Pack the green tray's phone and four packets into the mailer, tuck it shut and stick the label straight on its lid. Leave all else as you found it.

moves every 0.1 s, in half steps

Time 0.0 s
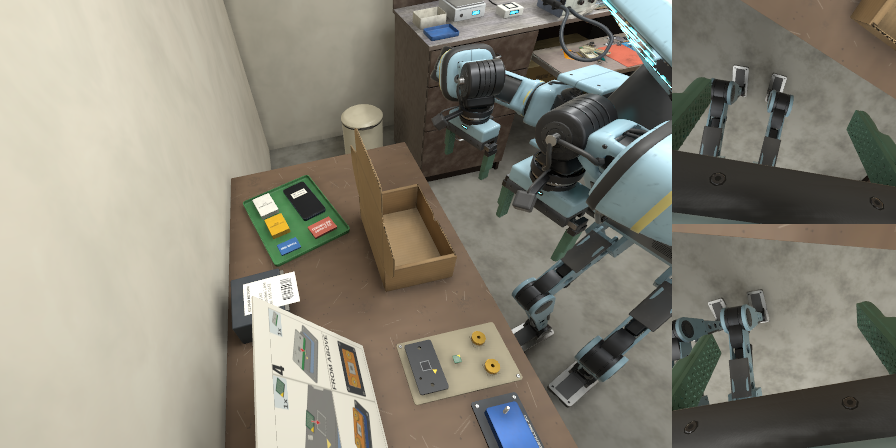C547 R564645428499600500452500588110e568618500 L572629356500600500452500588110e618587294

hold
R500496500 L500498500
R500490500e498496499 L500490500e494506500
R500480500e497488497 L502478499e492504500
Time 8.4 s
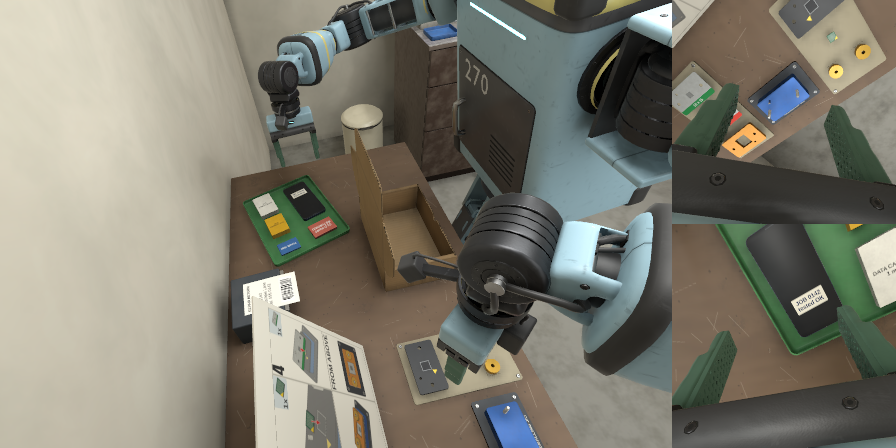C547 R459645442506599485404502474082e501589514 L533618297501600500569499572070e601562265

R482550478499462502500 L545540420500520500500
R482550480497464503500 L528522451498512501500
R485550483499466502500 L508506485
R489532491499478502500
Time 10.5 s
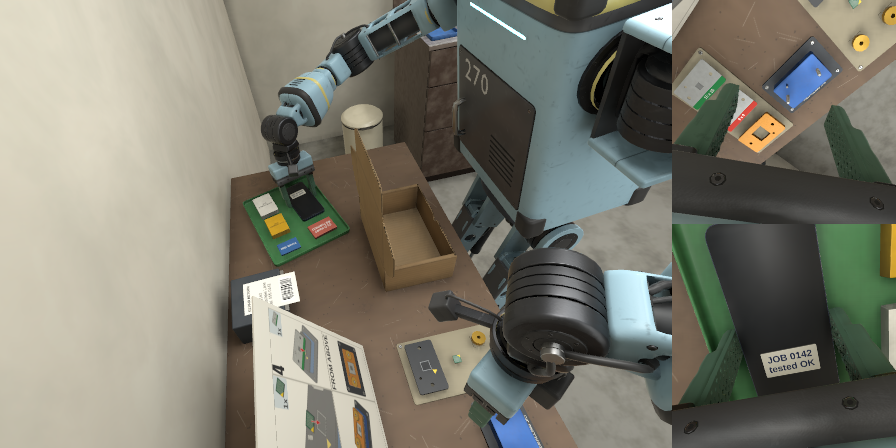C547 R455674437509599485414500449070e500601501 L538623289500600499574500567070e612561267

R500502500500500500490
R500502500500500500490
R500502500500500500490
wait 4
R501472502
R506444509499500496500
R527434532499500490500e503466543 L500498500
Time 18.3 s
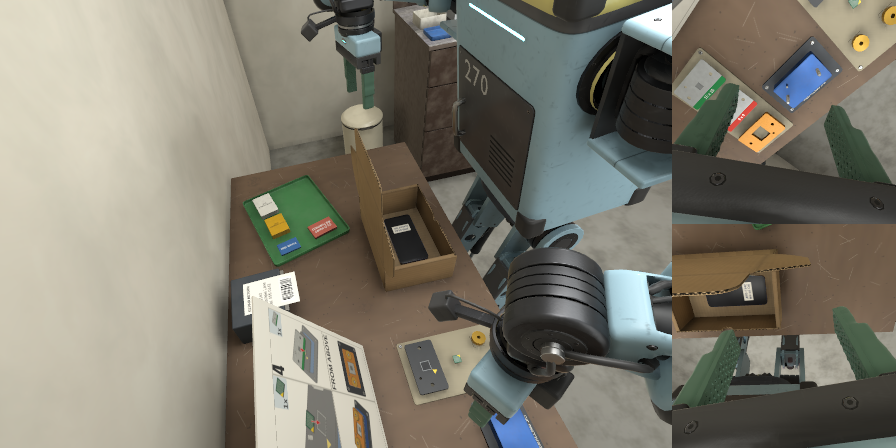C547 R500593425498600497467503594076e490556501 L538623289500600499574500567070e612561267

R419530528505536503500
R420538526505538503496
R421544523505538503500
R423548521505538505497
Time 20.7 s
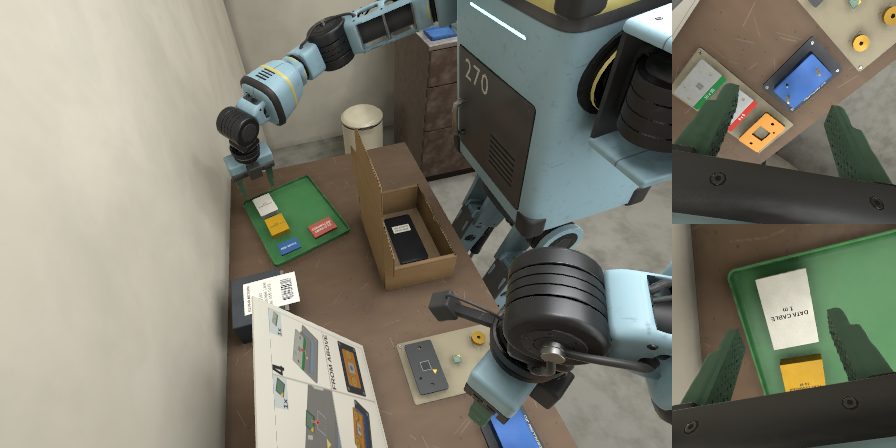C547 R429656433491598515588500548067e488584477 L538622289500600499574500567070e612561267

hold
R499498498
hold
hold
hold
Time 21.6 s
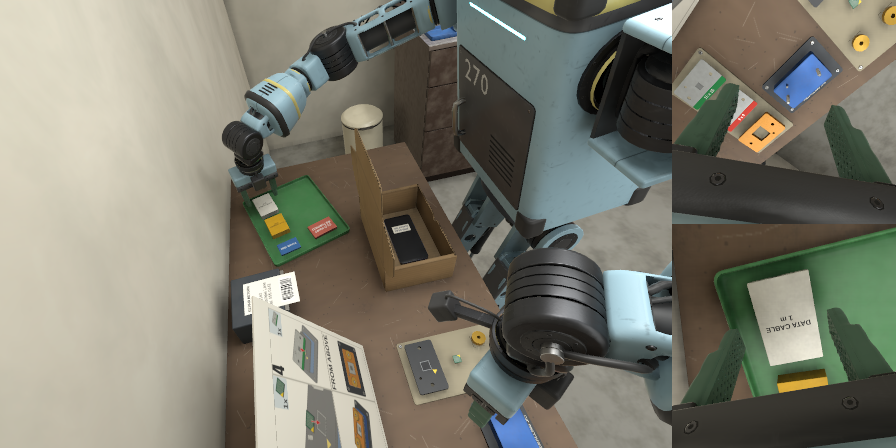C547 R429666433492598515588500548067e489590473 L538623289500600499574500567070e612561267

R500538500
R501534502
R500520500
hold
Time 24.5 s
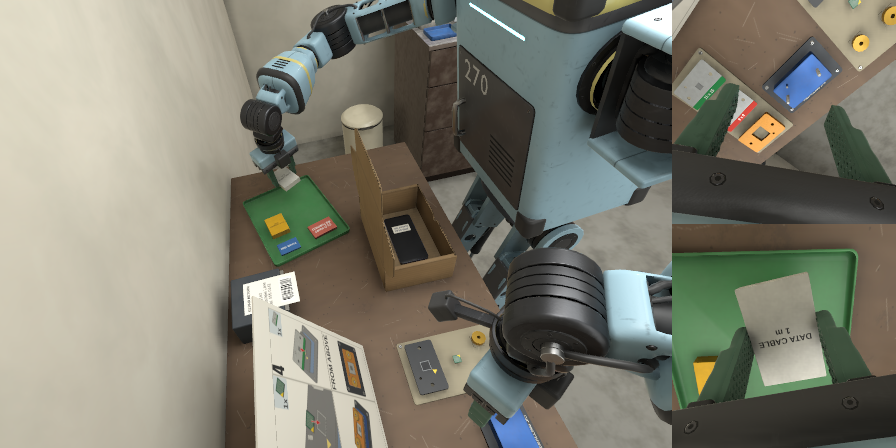C547 R449654442502598520574486566050e489583492 L538623289500600500574500567070e612561267

R589452536503472481500e515478564
R590456534501472481500e516480560
R592458533501474481500e518482557
R593458531500474485500e521482554
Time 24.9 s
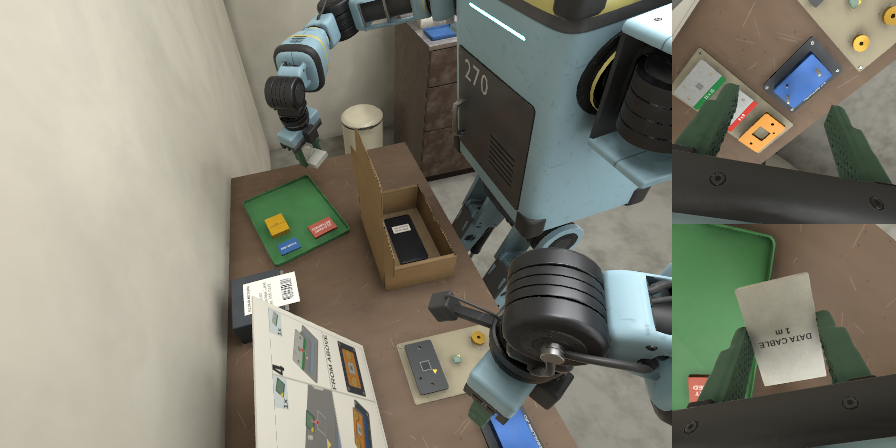C547 R469644449509597521556477579050e493579506 L538623289500600500574500567070e612561267

R592458527497474488500e522482552
R595462522495474489500e523484548
R597466515495474489500
R598470502494474493500
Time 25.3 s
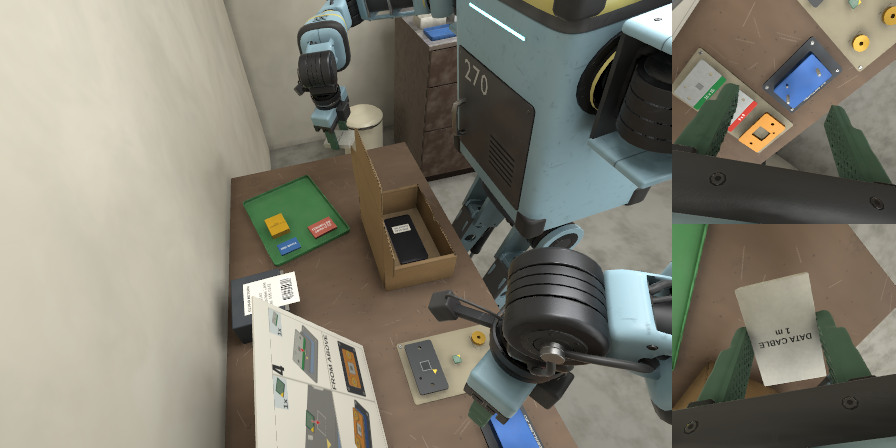C547 R489635453511597520538477590050e499575517 L538622289500600499574500567070e612561267

R598480488493474496500
R593492467491474498500
R583502448490474503500
R570514431489474505500
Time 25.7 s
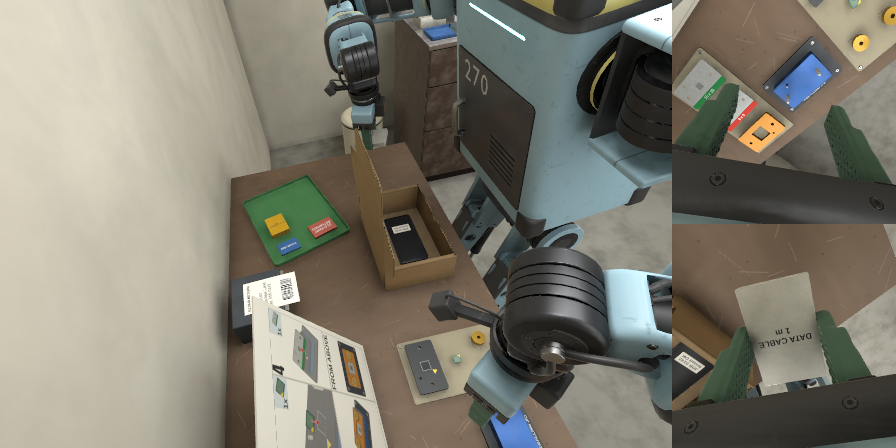C547 R509635445506599515519484597050e498577515 L538622289500600499574500567070e612561267

R557522418487474506500e466528422
R544528411488472509500e467530409
R536532410489472511500e474534403
R531534407487474514500e482536403
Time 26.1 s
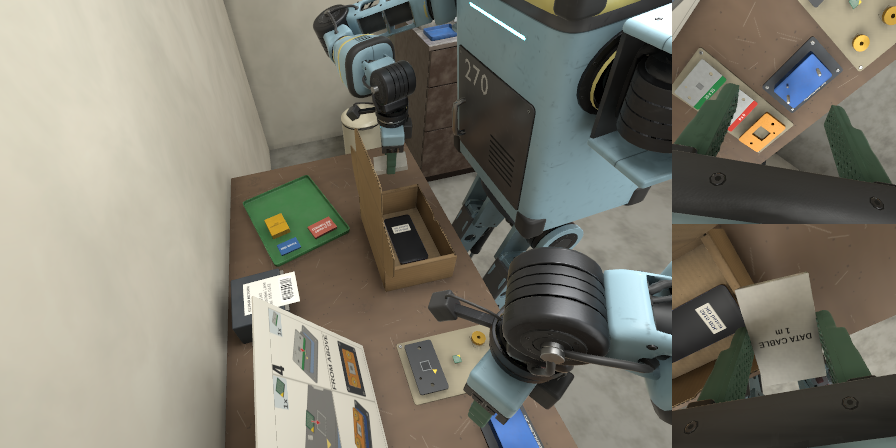C547 R518641425496600507499493600050e491585495 L538623289500600499574500567070e612561267

R527536408488474516500e490536403
R523542409488472516500e498534407
R519544418488474516500e503530418
R510528452492484510500
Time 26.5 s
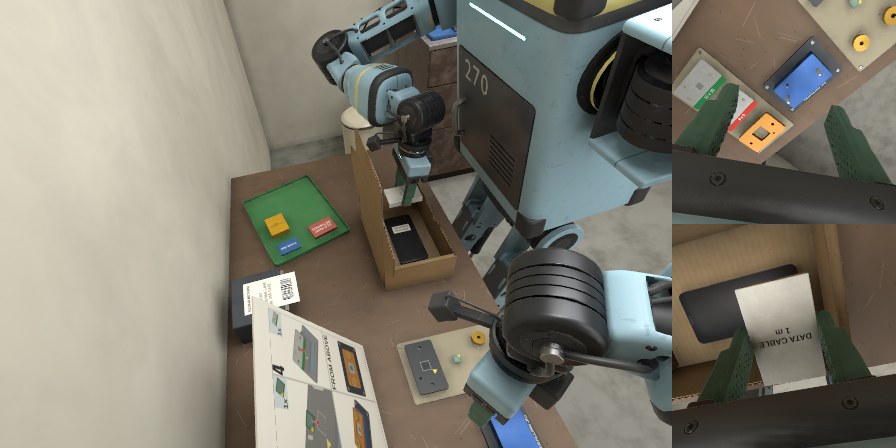C547 R523650406484599497481500598050e490592474 L538623289501600499574500567070e612561267

R502510485
hold
hold
hold
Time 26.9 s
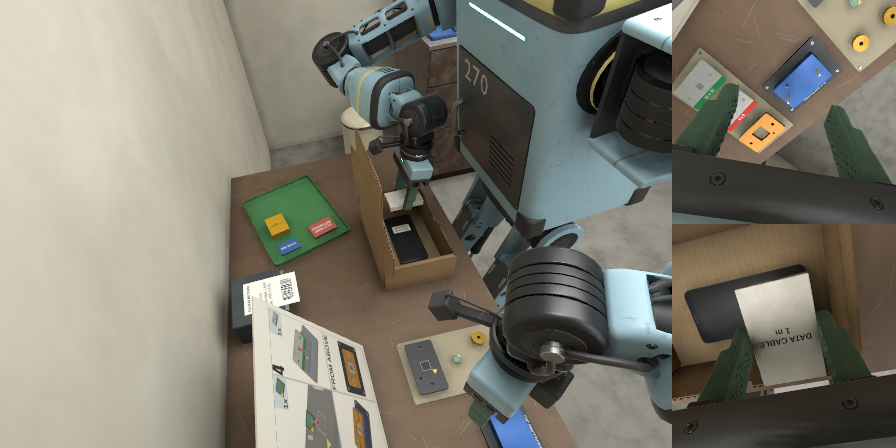C547 R523651406483599496480500598050e490593473 L538622289500600499574500567070e612561267

hold
R495534497
R491568496
R493578498
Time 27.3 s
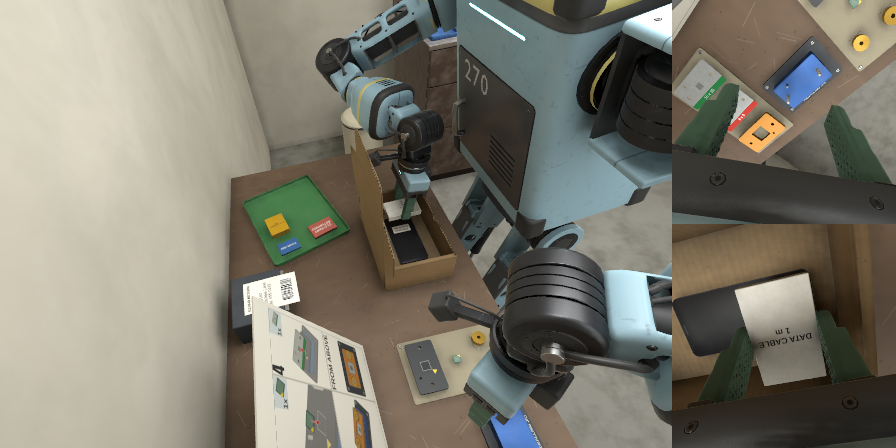C547 R522660405484599497480500598050e492596473 L538623289500600499574500567070e612561267

R498572501e516530504
R502556499e511520501
R502536499498500501510
R500518500
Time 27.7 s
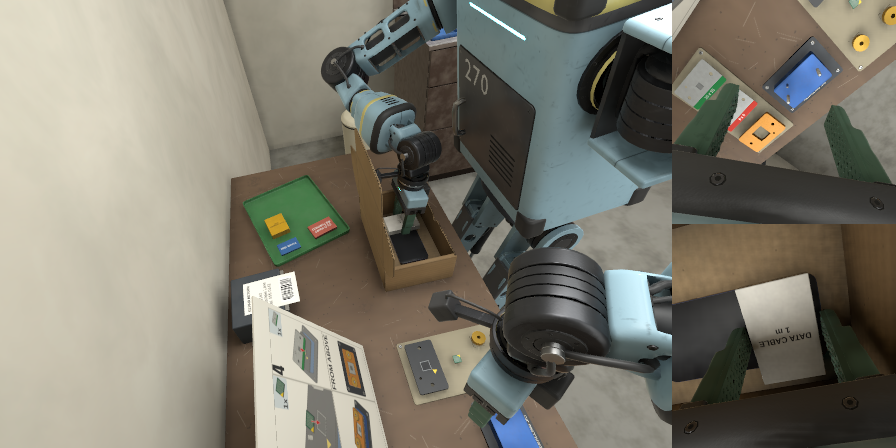C547 R522671405483599496480500598060e495602474 L538622289500600499574500567070e612561267

hold
hold
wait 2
R500454500502494499500
R499410498502486499500
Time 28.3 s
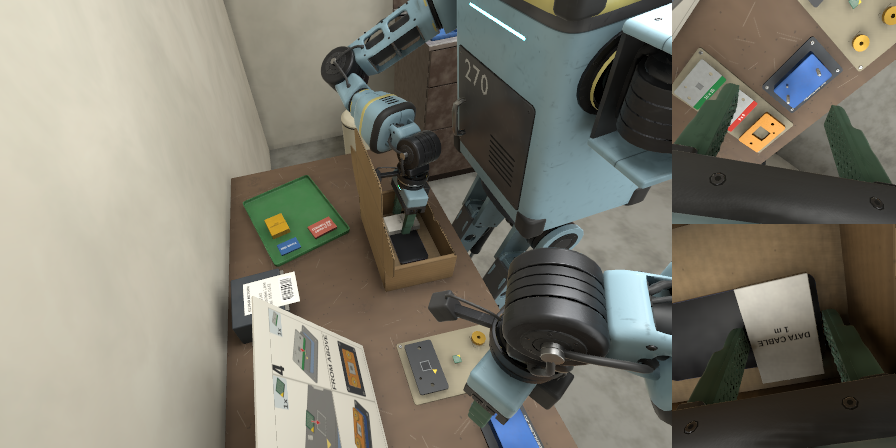C547 R522668405484599496478500598060e494600474 L538623289500600499574500567070e612561267

R499396496502478499500e471436493
R498398501503470497500e471428493
R495398503505464495500
R492400508505464495500
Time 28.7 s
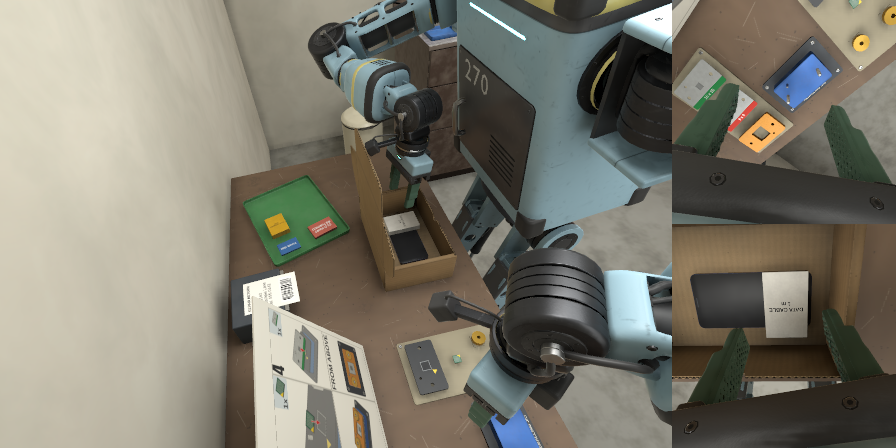C547 R521645405487599495458499591060e488586473 L538623289500600499574500567070e612561267

R486400516503466497500
R482404524503466497500
R473408530501464496500
R465414539501464496500
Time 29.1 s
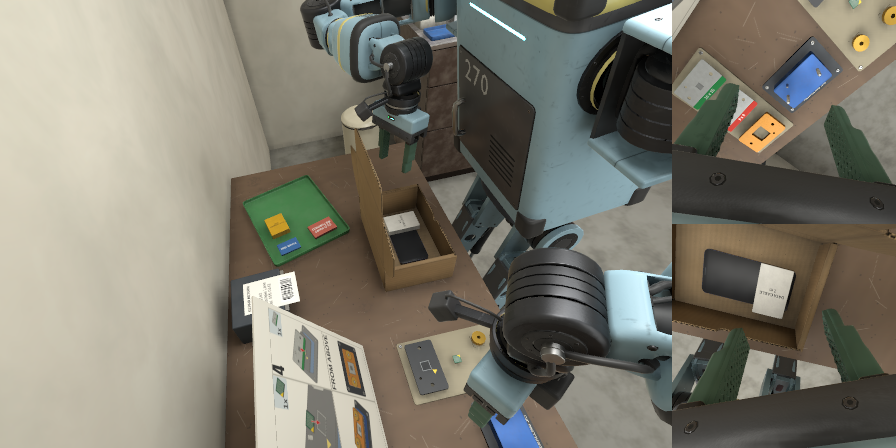C547 R517623410491599493435499576060e485571482 L538623289500600500574500567070e612561267

R453428548501466496500
R442446553501464496500
R430470554501464496500
R419490553499466498503
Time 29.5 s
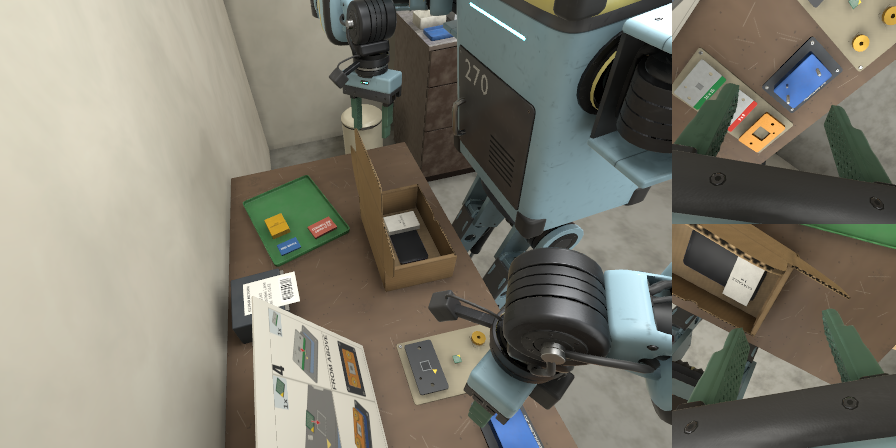C547 R505610422496600492417502555060e489563501 L538622289500600500574500567070e612561267

R414512544498464499500
R412530536498464499500e523512546
R411544524498464501500e515516525
R413550515498464501500e506522509
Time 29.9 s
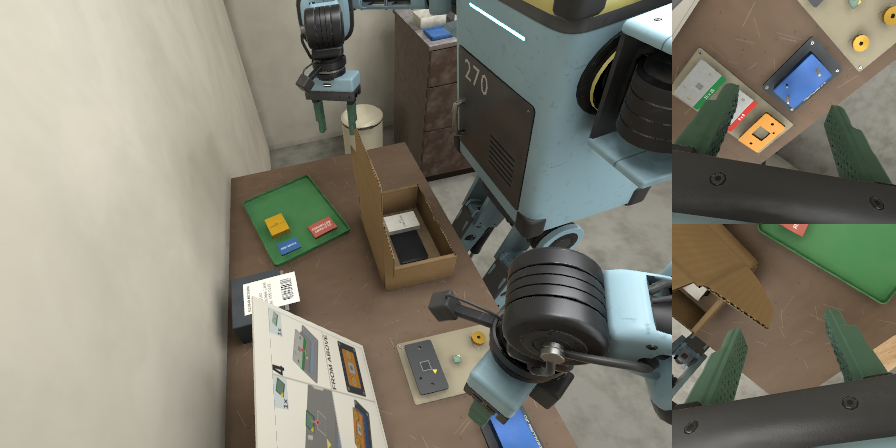C547 R485616430501599490405504530063e495566512 L538622289500600499574500567070e612561267

R416556504498464501500e498526492
R418564495496464501500e492528479
R419564485496464501500
R421564478497464503500
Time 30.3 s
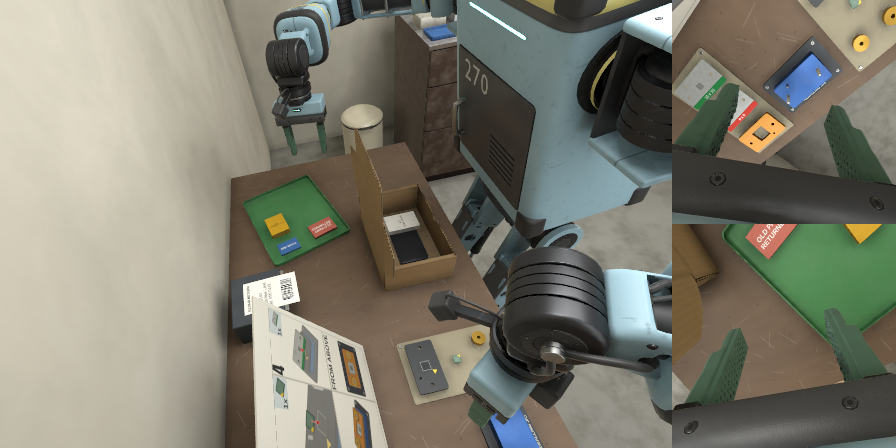C547 R467629430505599488400505503063e493572508 L538622289500600499574500567070e612561267

R425566468495464503500
R427564462495464503500
R432564456495464503500
R435564449495466505500
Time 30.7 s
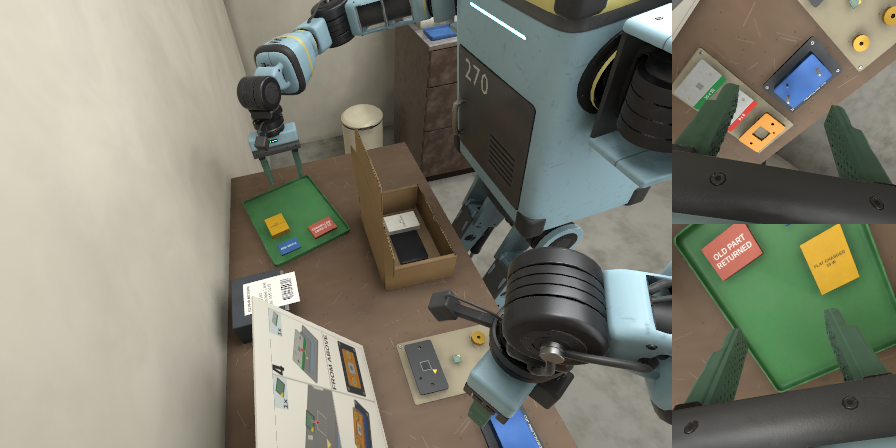C547 R451643422507599486403504476063e489580494 L538622289500600499574500567070e612561267

R440566446495466505500
R449562448495466505500
R470540467499478502500
R491512484
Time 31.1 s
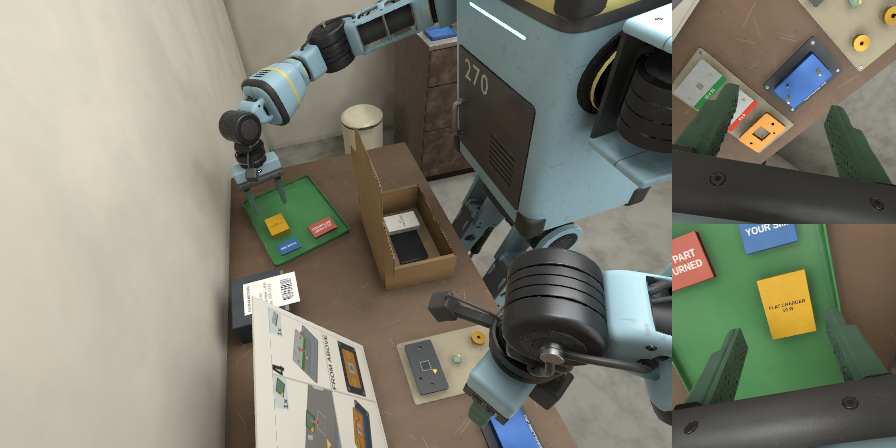C547 R440656413509598485411501455063e488586476 L538623288500600499574500567070e612561267

hold
R501500498499500502500
hold
hold
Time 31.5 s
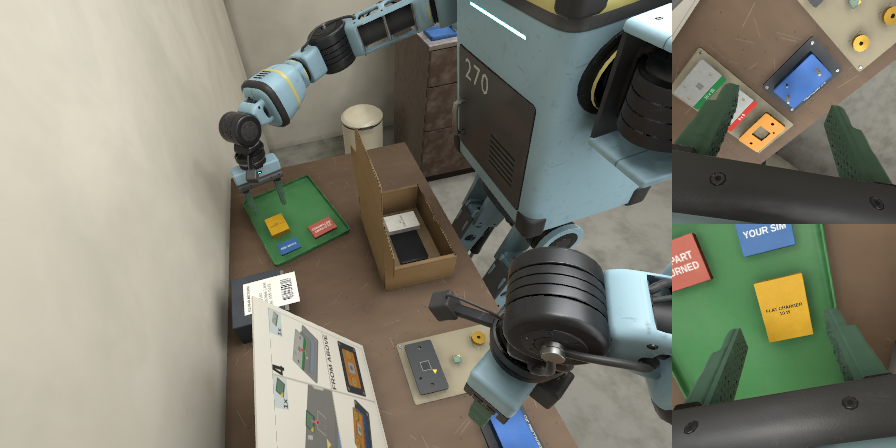C547 R440656413508598485411500455063e488586476 L538622289500600499574500567070e612561267

hold
hold
R500534500500500500503e501510489
R498566501
R499566498
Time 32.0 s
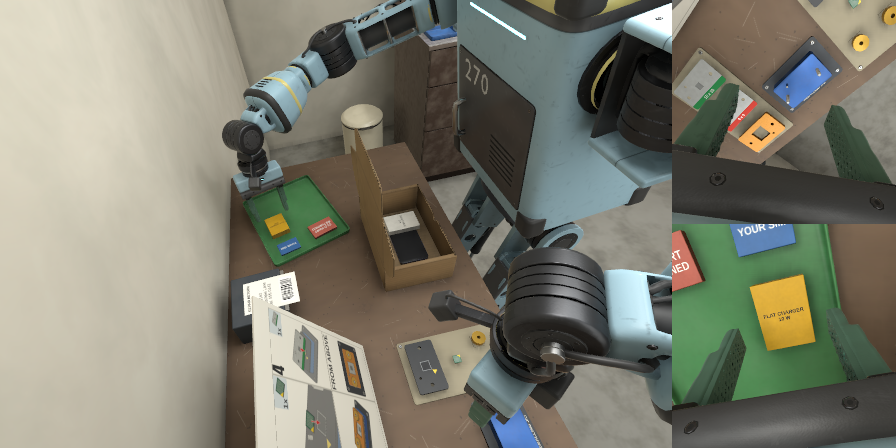C547 R440663413508598485411501455066e489589473 L538623289501600499574500567070e612561267

R497548497
R498538501
R502534499
R500518500
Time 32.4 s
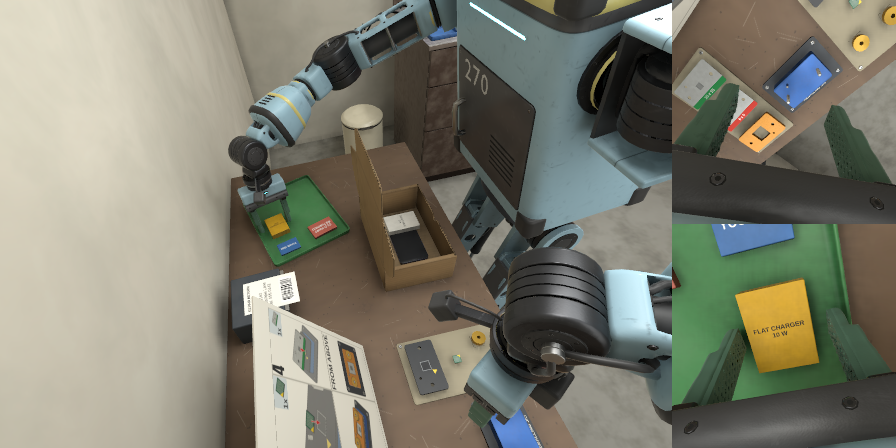C547 R440672413508598485411500455066e491593469 L538622289500600499574500567070e612561267

R500506500
hold
R500500500500500500460
R500500500500500500460
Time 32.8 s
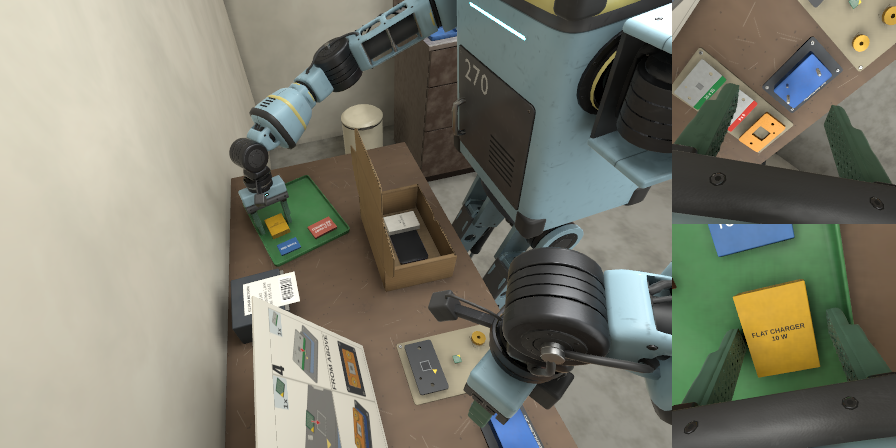C547 R440673413508598485411500455061e491594469 L538622289500600499574500567070e612561267

R500500500500500500460
R500500500500500500460
R500500500500500500490
R500500500500500500490
R500500500500500500490
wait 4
R502470501502502499500
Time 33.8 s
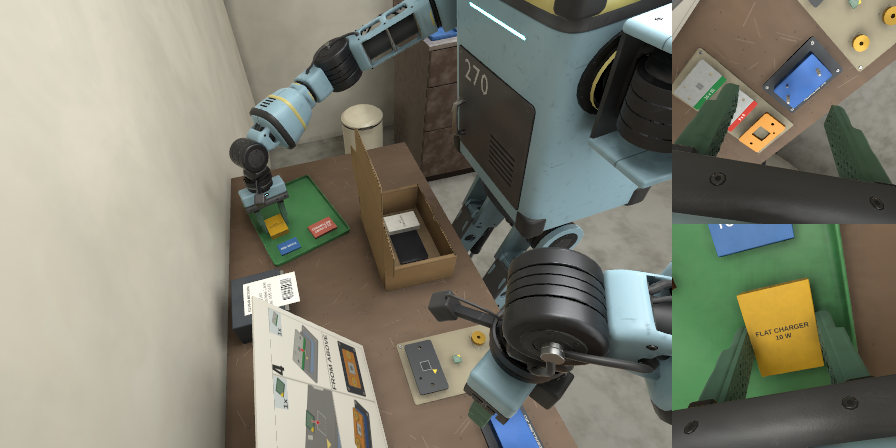C547 R440673413508598485411500455049e491594469 L538622289500600499574500567070e612561267

R507438504502506499500
R521418517505516495500e485454558
R539414529508528490500e489452567
R549412534510534491500e496454569
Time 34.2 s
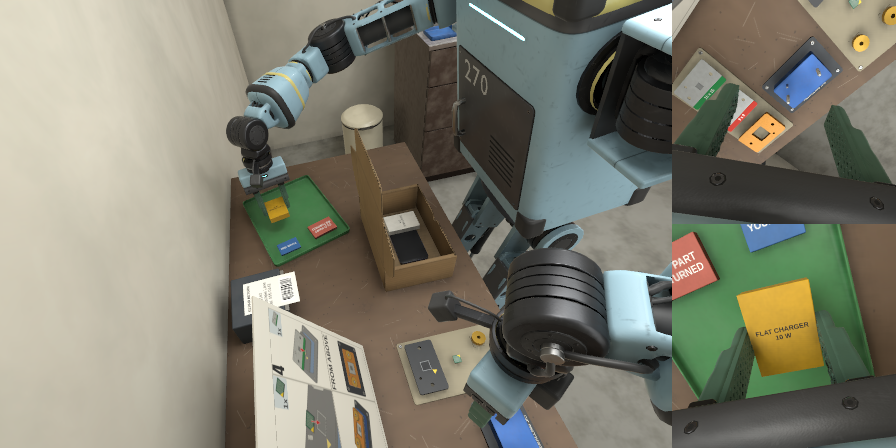C547 R445657416509599487406504466049e488585480 L538623289500600500574500567070e612561267

R551412534510536491500e499456565
R554416533510536491500
R558416532512536491500
R560412531512536492500
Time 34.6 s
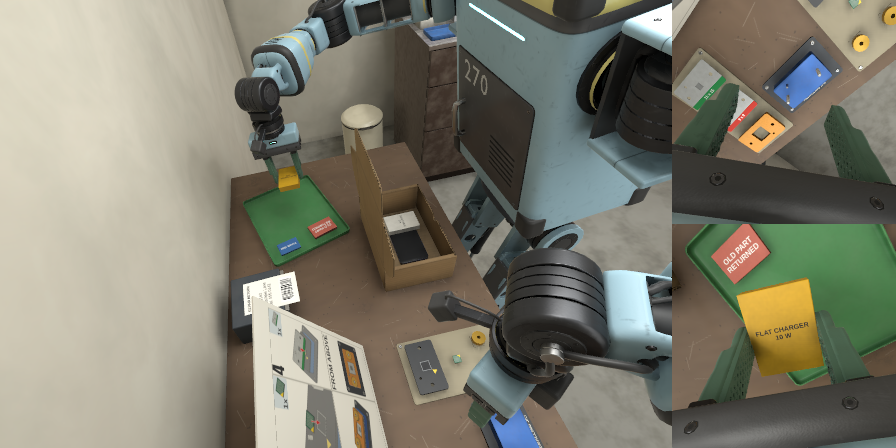C547 R456638423511599492401510494049e488576494 L538623289500600499574500567070e612561267

R562416531511536495500
R566418530512536497500
R570420529510538497500e510456539
R573422524510538499500e512456536
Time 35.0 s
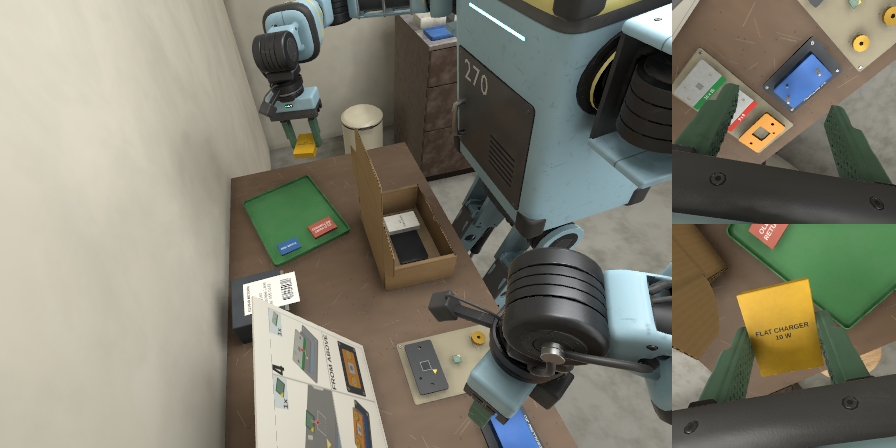C547 R471619430511599497403511522049e491567504 L538623289500600500574500567070e612561267

R578426520508536500500e512460528
R587434514507536502500
R593448506507536502500
R598468494505536505500
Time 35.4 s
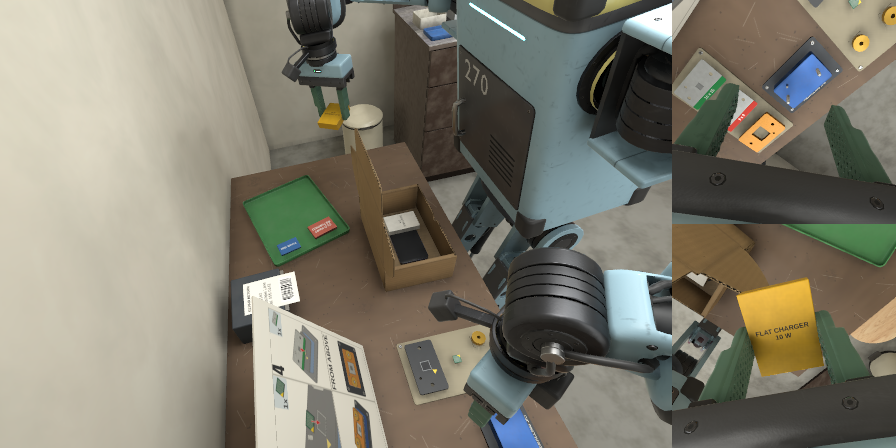C547 R489605433507600500413507549049e493560509 L538622289500600499574500567070e612561267

R601492481503538505500
R591522467503538505500
R578548458502536508500
R564568452500536508500e475522430
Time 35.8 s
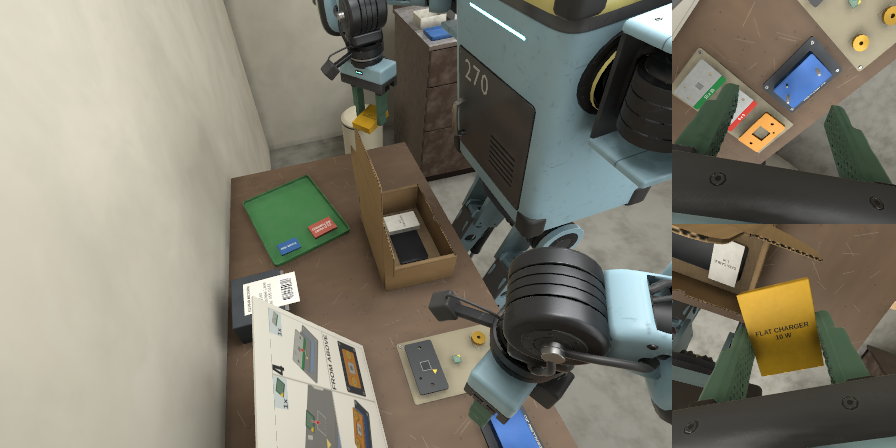C547 R509609427501600501430500571049e489559501 L538623289500600499574500567070e612561267

R551578451496536509500e478534425
R538584450494536510500e482548426
R531588452495536512500e488560426
R522588453495536512500e498564432
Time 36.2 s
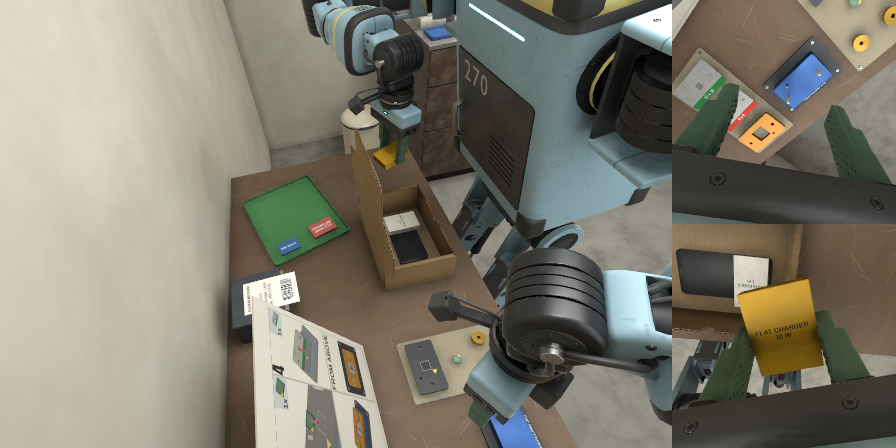C547 R518628416493600499452497588049e485569484 L538622289500600499574500567070e612561267

R519592455492536510500e505570441
R514594459492536510500e511574449
R507588465492532510500e516570458
R503554479494520508500
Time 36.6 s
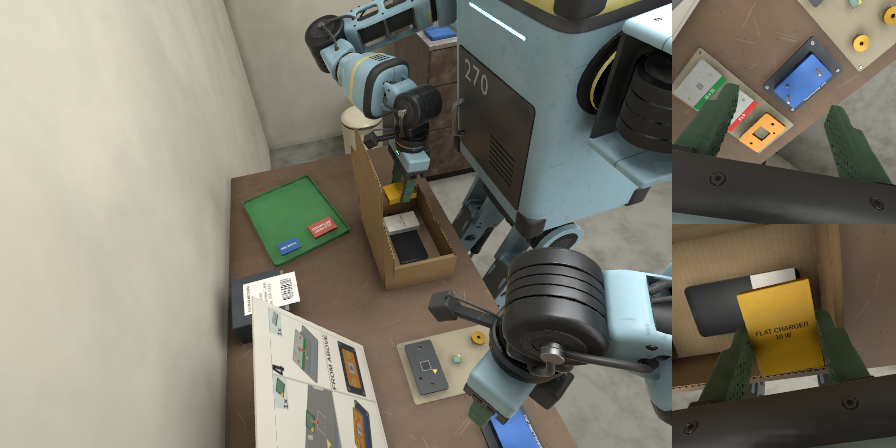C547 R521648406485599497477499597049e488585472 L538622289500600499574500567070e612561267

hold
hold
hold
R493530498
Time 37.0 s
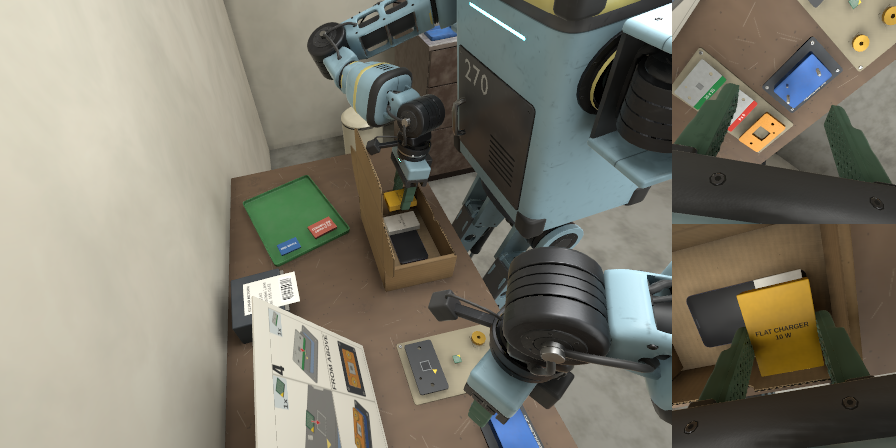C547 R522650406483599496480500598049e488587471 L538622289500600499574500567070e612561267

R490558494
R493566496
R498558499e510526499
R500544500e508518498
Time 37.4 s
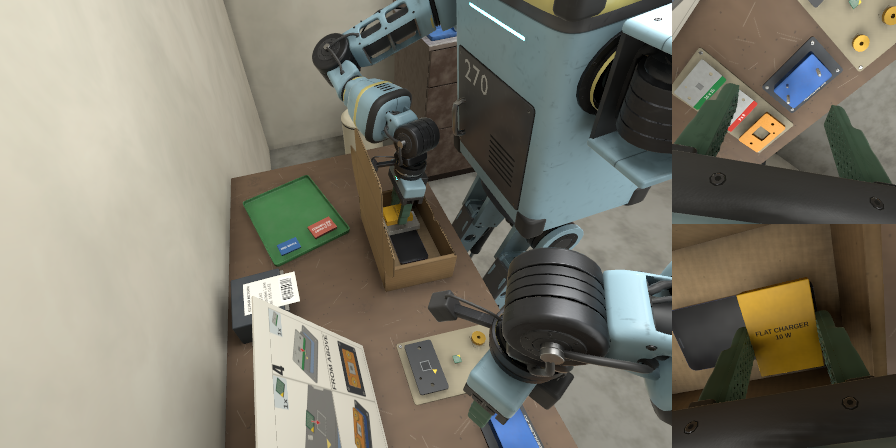C547 R520664405483599497480500598049e490593471 L538623289500600499574500567070e612561267

R500528500500500500510e506512500
R501514502500500500509e502506501
hold
R500502500
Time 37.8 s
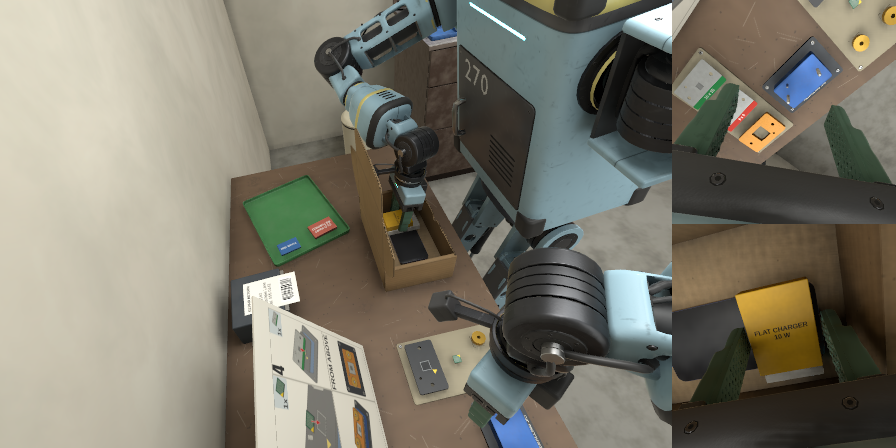C547 R520668405483599497480500598058e491595471 L538623289500600499574500567070e612561267

hold
hold
hold
R501454504499498498500
R503410510501498496500
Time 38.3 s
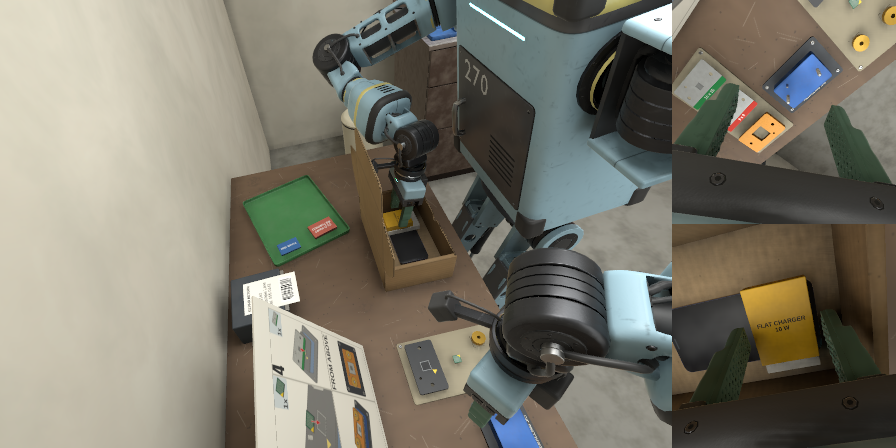C547 R520661405484599496479501598058e490593472 L538622289500600499574500567070e612561267

R503398518502496491500e479438522
R503400526501492489500
R497402534503492487500
R490406540503492487500
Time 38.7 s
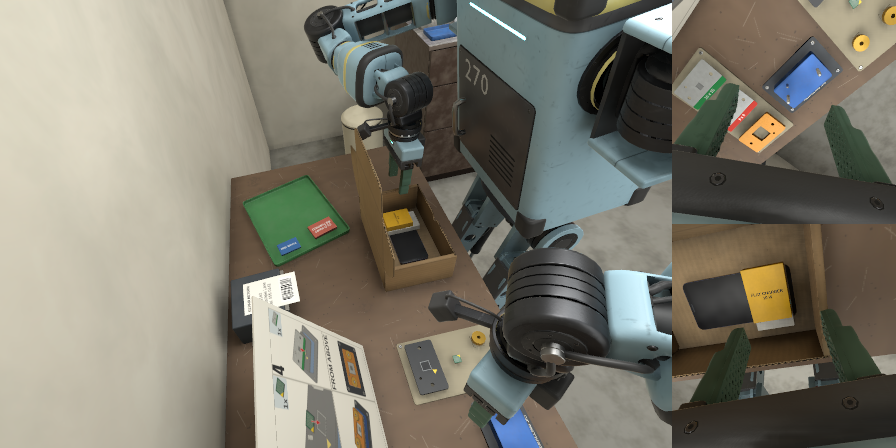C547 R520639412493600496475502597058e487580479 L538623289500600499574500567070e612561267

R481408545503492487500
R474412549503492489500
R464418549503492489500
R452426552505492486500
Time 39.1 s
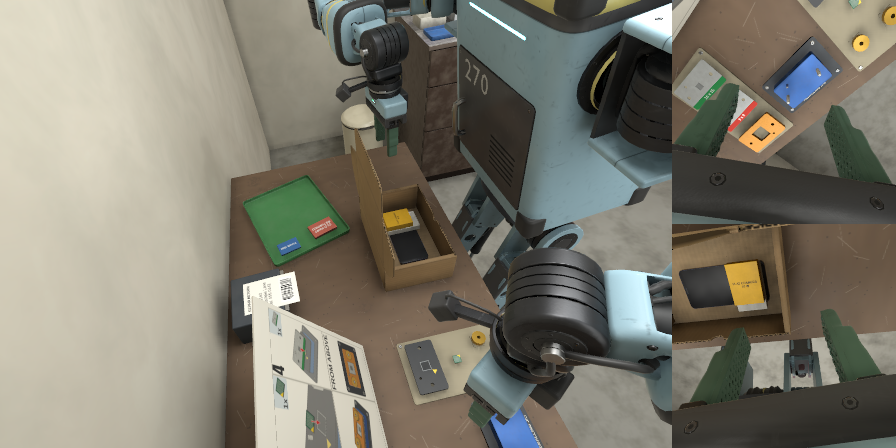C547 R513620422501600498469503595058e488567495 L538623289500600500574500567070e612561267

R437440552505492486500
R424458549503492489500
R413484540504492491500e518488543
R408510529506492490503e509498516
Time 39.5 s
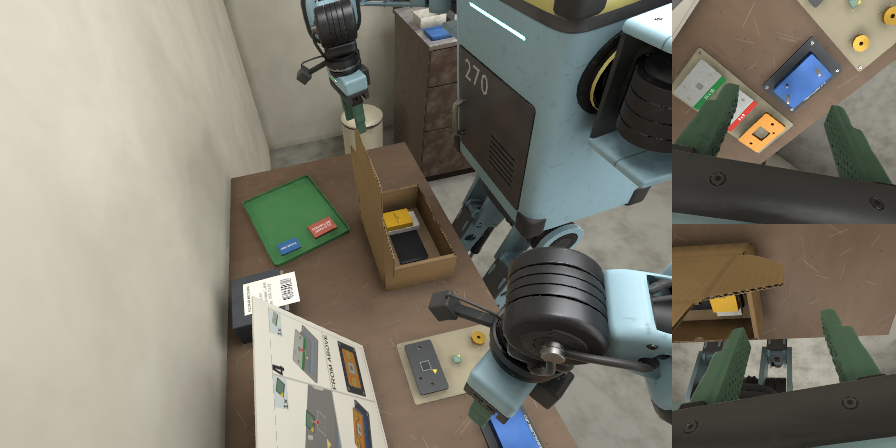C547 R496613432511599501463503593060e493562508 L538623289500600499574500567070e612561267

R412534511508490490500
R418552495506490490500
R430568478506492490500
R441576466506492492500
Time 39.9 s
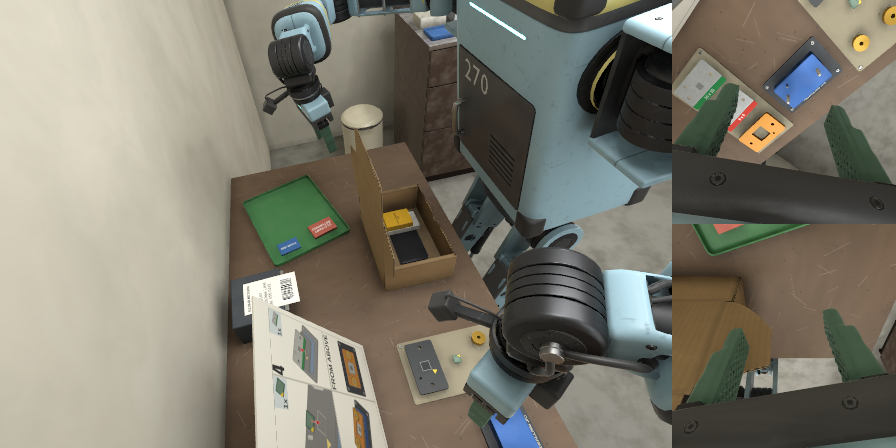C547 R479625430519598506457503590061e490567503 L538623289500600499574500567070e612561267

R453580455508492492500
R465582447508492492500
R476582440506492492500
R483582436506492492500e492538403
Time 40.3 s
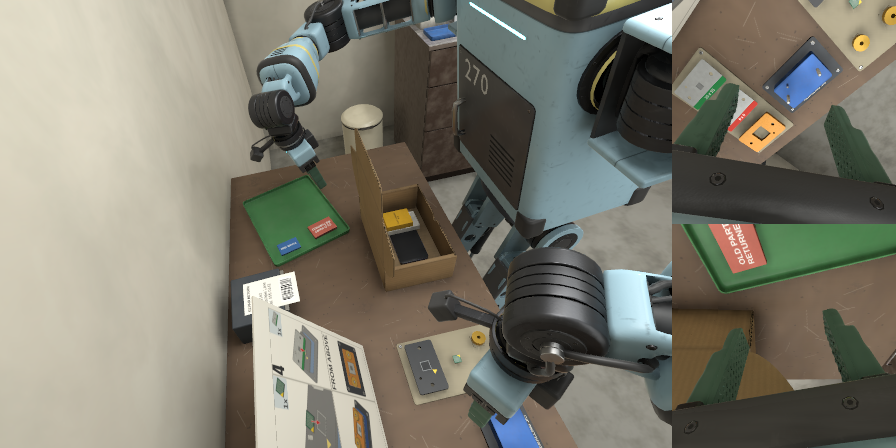C547 R472643419527595513452502588061e487576485 L538622289500600499574500567070e612561267

R491584436507492494500
R498578440507494496500
R502550462
R502516485500498500500
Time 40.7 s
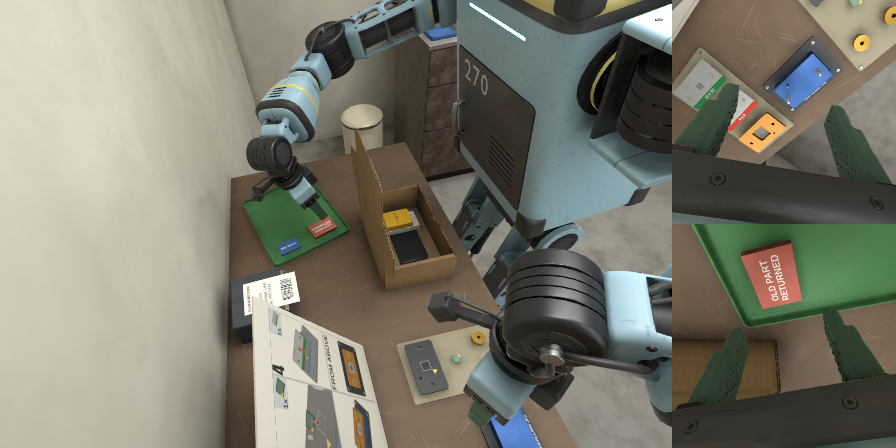C547 R471656409530594518449500586061e488584467 L538623288500600499574500567070e612561267

hold
hold
hold
hold
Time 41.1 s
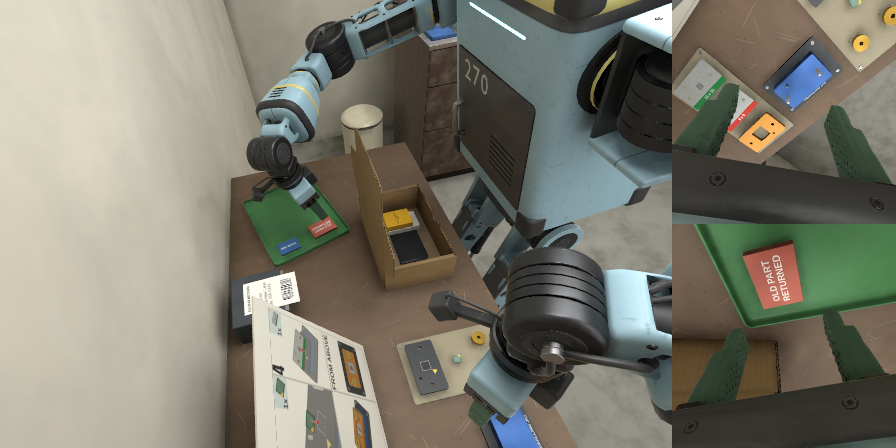C547 R471656409530594518448500586061e488584466 L538623289500600499574500567070e612561267

R501502498
hold
hold
hold
R500534500
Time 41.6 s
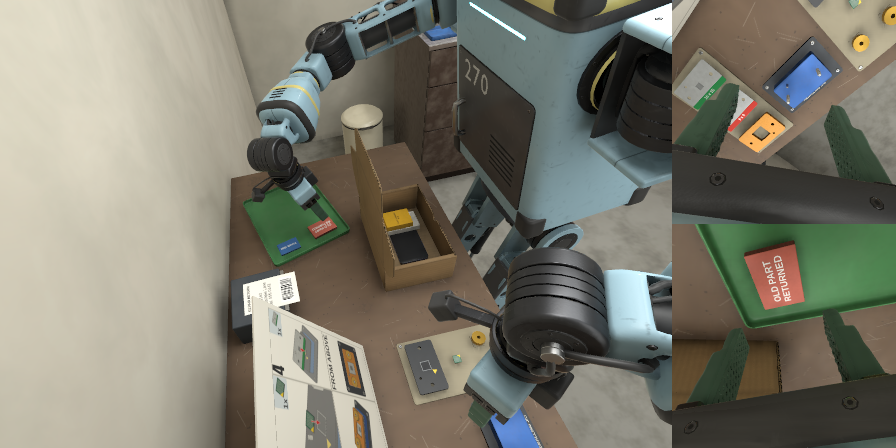C547 R471656409530594518448500586061e488584466 L538622289500600499574500567070e612561267

R498566499
R498566501
R498548501
R500538500
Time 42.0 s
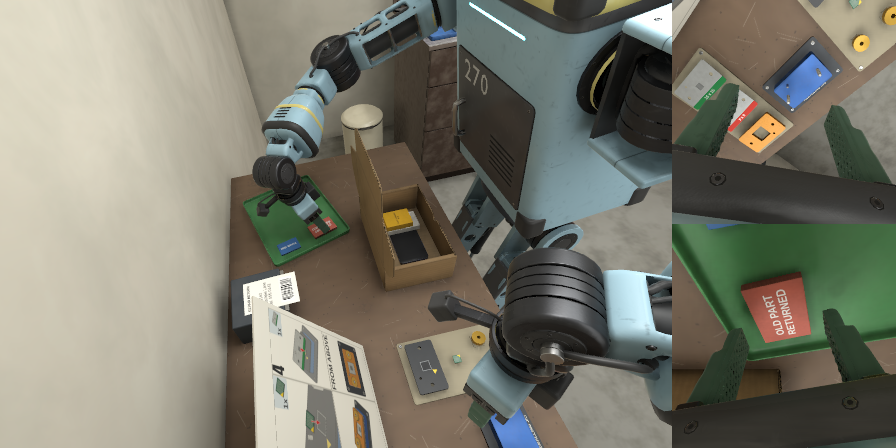C547 R471669409530594518448500586061e490591462 L538622289500600499574500567070e612561267

R500532500
R500520500
hold
hold
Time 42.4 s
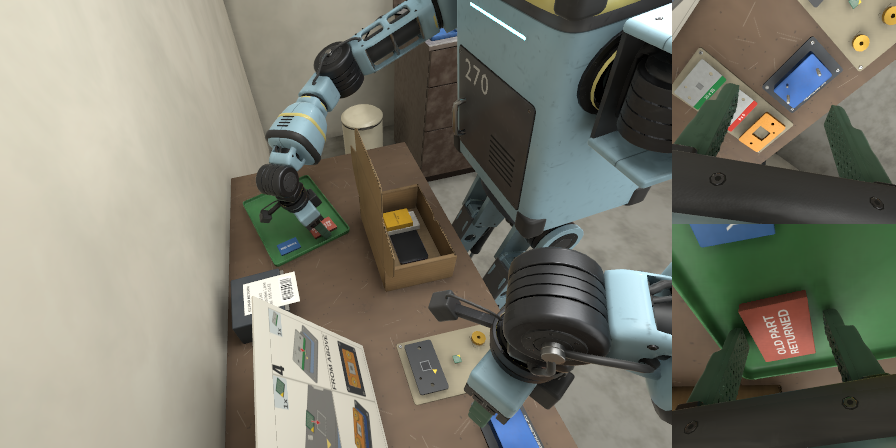C547 R471673409530594518448500586061e492594461 L538622289500600499574500567070e612561267

R500500500500500500460
R500500500500500500460
R500500500500500500460
R500500500500500500490
R498500501500500500490
